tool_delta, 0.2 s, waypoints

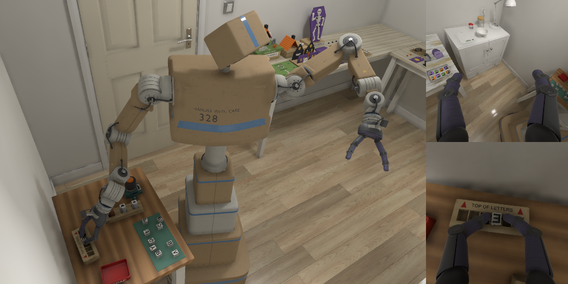R -429 1184 719, -50 77 -40, -63 -1 78, 24, tips 0 -21 146, 0 19 147. L 604 774 813, -20 50 -84, -97 -23 10, 126, tips 0 75 146, 0 -74 147. Base. Camera 1229, 5 66 75, 100 -7 0

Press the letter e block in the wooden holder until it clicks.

R508499490500500500501i500501500 L500500500500500500500 B500500500
